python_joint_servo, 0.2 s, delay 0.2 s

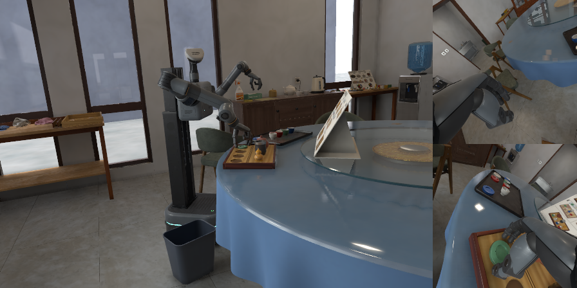R joints 42 115 -63 122 131 -32 -47, 448 -386 804, 0 0 -100, 69 72 0, 61, tips 17 8 124, 27 85 125, 6 85 125, -13 40 65. L joints -17 69 60 117 81 -100 10, 375 554 1046, -1 0 -100, -99 -11 1, 22, tips 17 -28 123, 25 -66 125, 6 -66 124, -13 -40 67. Torso joints 524. Base. Camera 820 -2041 1212, -29 93 -23, 96 29 -7
right.servo_j([0.740, 2.008, -1.101, 2.129, 2.288, -0.567, -0.829])
right.gripper.move(0.061)
right.move_thumb(0.017, 0.008, 0.124)
right.move_index(0.027, 0.085, 0.125)
right.move_middle(0.006, 0.085, 0.125)
right.move_ring(-0.013, 0.040, 0.065)
left.servo_j([-0.299, 1.196, 1.048, 2.048, 1.406, -1.751, 0.175])
left.gripper.move(0.022)
left.move_thumb(0.017, -0.028, 0.123)
left.move_index(0.025, -0.066, 0.125)
left.move_middle(0.006, -0.066, 0.124)
left.move_ring(-0.013, -0.040, 0.067)
torso.move(0.524)
base.move(0.000, 0.000, 0.000)

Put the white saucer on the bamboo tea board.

right.servo_j([0.771, 1.998, -1.007, 2.203, 2.155, -0.625, -0.622])
right.gripper.move(0.066)
right.move_thumb(0.017, 0.006, 0.124)
right.move_index(0.027, 0.088, 0.125)
right.move_middle(0.006, 0.088, 0.125)
right.move_ring(-0.013, 0.040, 0.067)
left.servo_j([-0.299, 1.197, 1.047, 2.047, 1.406, -1.750, 0.176])
left.move_middle(0.006, -0.067, 0.124)
